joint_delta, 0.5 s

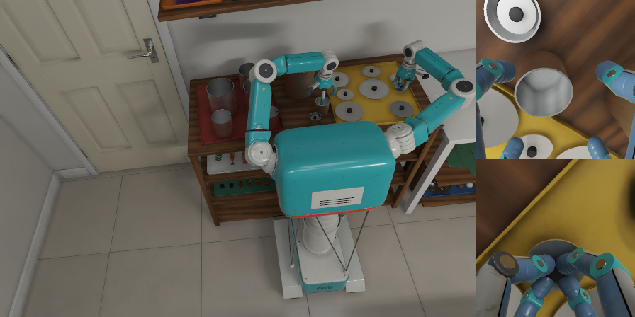R joints 79 85 -63 89 99 -93 -67, 499 -463 34, 0 0 -100, 1 100 0, 8, tips 0 -10 121, 10 0 121, 0 11 121, -11 0 121. L joints 132 24 -92 83 120 -80 -15, 431 -49 115, 12 4 -99, 9 100 5, 88, tips 0 51 123, 50 0 123, 0 -51 123, -51 0 123. Torso joints 251. Base. Camera -740 289 1267, 60 5 -80, -6 -99 -11

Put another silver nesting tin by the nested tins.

R549473525646528463688492t500526479i464500464m500463464r537500464 L492708506692522494483501t500500500i501500500m500499500r500500500 B500500500
